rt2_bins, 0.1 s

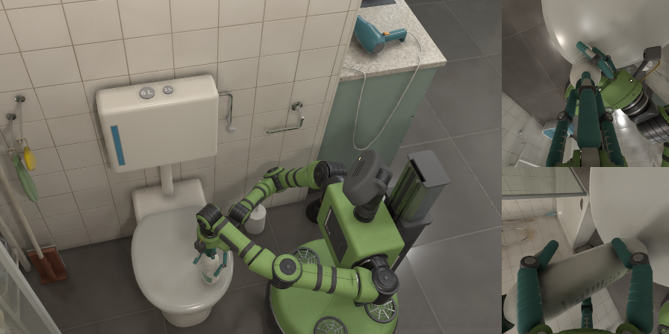R 550 -89 119, 68 53 -50, -4 -66 -75, 88. L 530 -90 233, -2 1 -100, 18 -98 -1, 31. Camera 729 710 1846, -21 -55 -80, -96 27 7

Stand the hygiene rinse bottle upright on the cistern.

0 128 128 128 128 128 128 88 128 128 128 127 129 96 213
